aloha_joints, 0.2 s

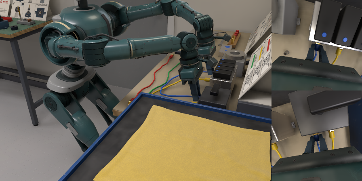R joints 101 28 -99 71 -89 80 -136, 612 -169 51, 24 0 -97, -1 -100 0, 17. L joints 105 12 -106 63 98 -76 50, 612 63 51, 25 0 -97, 0 -100 0, 16. Torso joints 271. Base. Camera 797 -1014 547, -40 78 -48, 90 44 -4
[1.833, 0.207, -1.855, 1.101, 1.710, -1.329, 0.871, 0.14, 1.771, 0.489, -1.730, 1.244, -1.548, 1.389, -2.377, 0.15, 0.271, 0.000, 0.000, 0.000]

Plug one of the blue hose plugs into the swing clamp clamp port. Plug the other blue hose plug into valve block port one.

[1.833, 0.210, -1.856, 1.109, 1.701, -1.320, 0.879, 0.28, 1.771, 0.493, -1.731, 1.252, -1.556, 1.378, -2.368, 0.28, 0.271, 0.000, 0.000, 0.000]
